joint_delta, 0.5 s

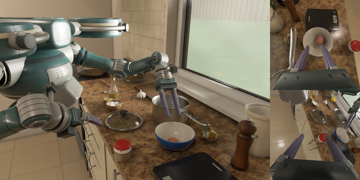R joints 42 57 -30 107 -64 83 -80, 303 -119 163, -7 79 -61, 88 33 33, 80. L joints 62 28 -34 68 -116 83 -19, 515 156 120, 39 -43 -82, -65 -75 9, 43. Torso joints 608. Camera 649 -584 489, -35 87 -35, 93 37 0

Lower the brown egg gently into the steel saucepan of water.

R500500500499500500500500 L513425488361531435363506
